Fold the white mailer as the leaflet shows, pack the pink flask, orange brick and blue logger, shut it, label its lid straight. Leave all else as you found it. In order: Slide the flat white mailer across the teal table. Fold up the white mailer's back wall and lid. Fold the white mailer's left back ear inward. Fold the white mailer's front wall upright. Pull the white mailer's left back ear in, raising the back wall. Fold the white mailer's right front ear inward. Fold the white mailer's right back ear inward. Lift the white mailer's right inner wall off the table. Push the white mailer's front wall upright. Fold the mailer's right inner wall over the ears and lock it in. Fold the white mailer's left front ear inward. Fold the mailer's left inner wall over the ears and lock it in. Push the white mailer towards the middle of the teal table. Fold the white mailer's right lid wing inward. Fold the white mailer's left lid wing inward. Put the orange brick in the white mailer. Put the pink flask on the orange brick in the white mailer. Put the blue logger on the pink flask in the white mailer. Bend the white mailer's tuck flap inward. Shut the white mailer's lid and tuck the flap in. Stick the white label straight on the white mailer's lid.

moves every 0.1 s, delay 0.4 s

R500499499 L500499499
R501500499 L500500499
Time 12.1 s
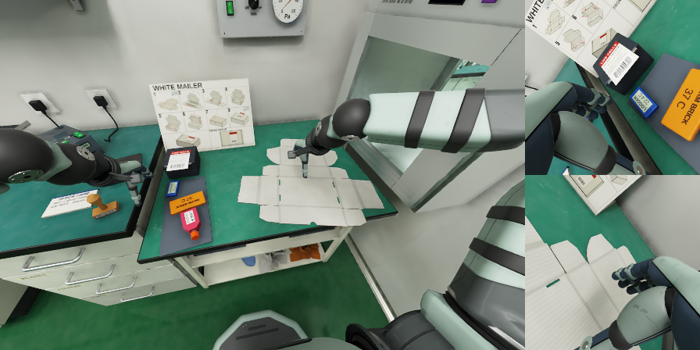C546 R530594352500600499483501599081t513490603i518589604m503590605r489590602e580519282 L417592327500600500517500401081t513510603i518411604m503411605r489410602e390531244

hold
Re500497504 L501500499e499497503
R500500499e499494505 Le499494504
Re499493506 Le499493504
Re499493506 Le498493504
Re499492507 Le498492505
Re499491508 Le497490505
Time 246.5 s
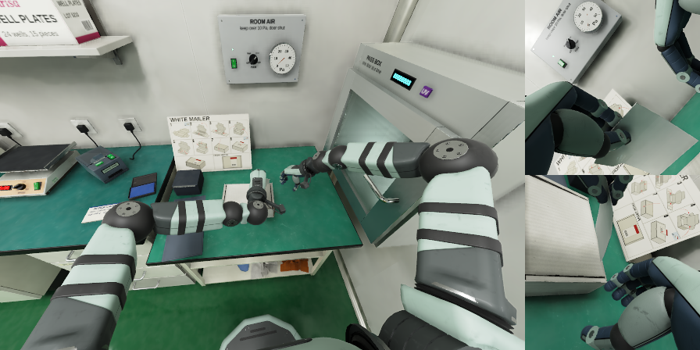C546 R527636366495600494428501570044t513511604i518568606m503568605r490568602e582549303 L497624365497573568497568427000t512465604i518455606m503455605r489458602e429583294

B524514503
B513508502
hold
hold
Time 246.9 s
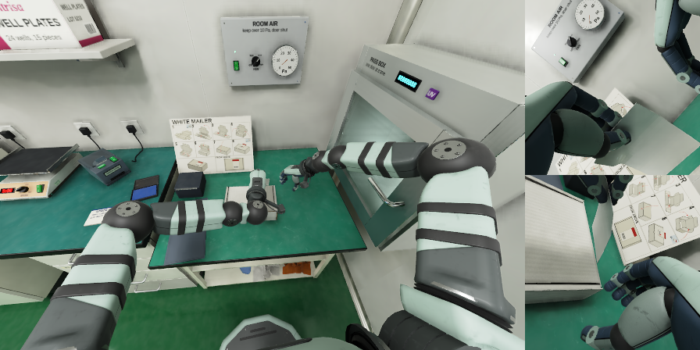C545 R526636367495600495428500570044t513511604i518568606m503568605r490568602e582550304 L496624366497573568497568427000t512465604i518455606m503455605r489458602e429583295

hold
hold
hold
hold
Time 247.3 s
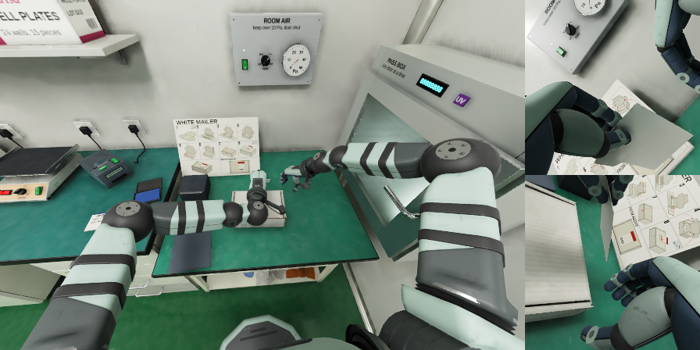C546 R527636365495600494428501570044t513511604i518568606m503568605r490568602e583549301 L498624364498573568497568427000t512465604i518455606m503455605r489458602e430582293

hold
hold
hold
R499500499500499500500 L499503498
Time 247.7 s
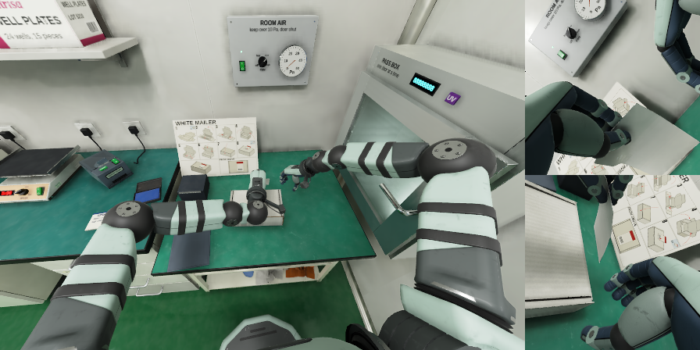C546 R527636366495600494428501570044t513511604i518568606m503568605r490568602e582549303 L497625365497573568497568427000t512465604i518455606m503455605r489458602e429583294

R497503501500498500500 L499509499499500500500
R496505503500497500500 L499515497
R496506503500495500500 L500520493498500500500
R496506503500494500500 L500522488498500500500
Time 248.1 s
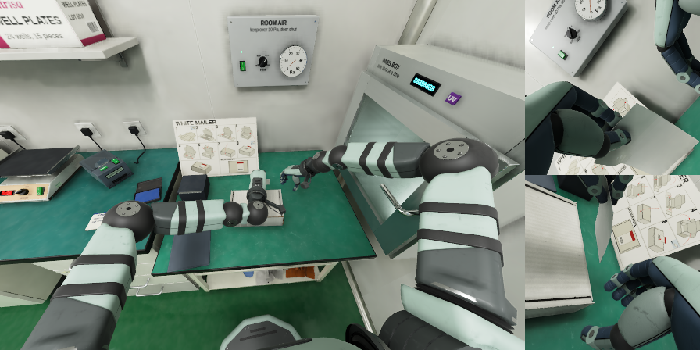C546 R527636366495600494428500570044t513511604i518568606m503568605r490568602e582549303 L497624365497573568497568427000t512465604i518455606m503455605r489458602e428583295

R496507503500494500500 L500521484498500500500
R495508503500494500500 L500520482498500500500
R495508503501494500500 L500520481t501492497i500503498
R495507504501495500500 L499520482499500500500i500504498
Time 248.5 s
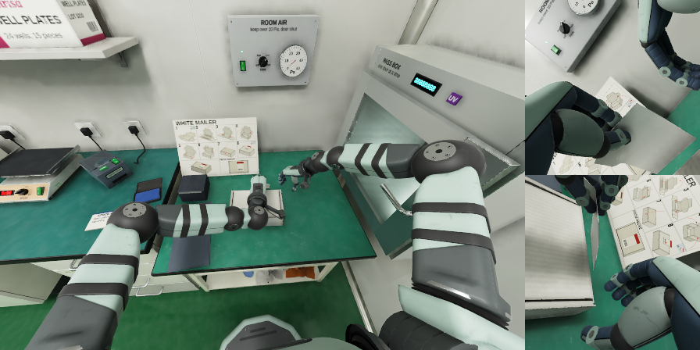C546 R526639367495600494424501565044t513511604i518568606m503568605r490568602e580551304 L497632363497575566497566425000t512465604i518455606m503455605r489458602e430584294

R496507504500495500500 L499520483
R495507504500494500500 L500520486t501493498m500503499
R495508503500494500500 L500517490
L499510495
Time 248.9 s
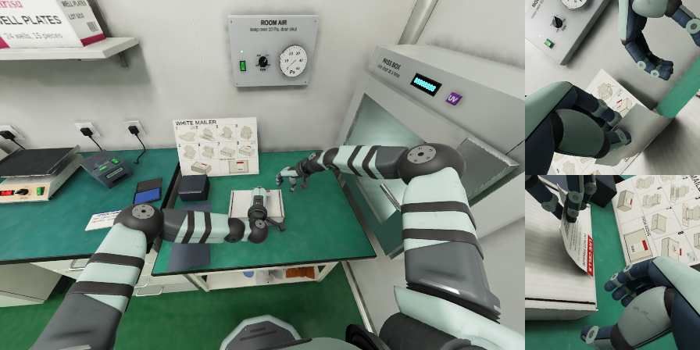C546 R524642370496600494419500558044t513511604i518568606m503568605r490568602e577555307 L498641356497576565497565424000t512465604i518455605m503455605r489458602e432585295

L499503498
hold
hold
hold
